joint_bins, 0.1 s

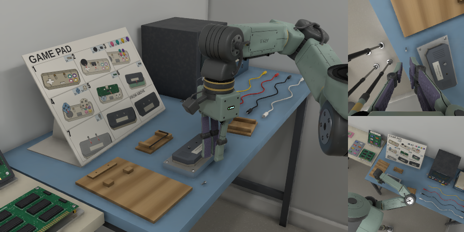R joints 61 101 -65 142 -63 96 17, 488 59 80, 0 0 -100, 93 -37 0, 16. Torso joints 570. Base. Camera 152 703 487, 52 -75 -41, -82 -57 0

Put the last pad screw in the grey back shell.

128 128 128 128 128 128 128 34 128 128 128 128
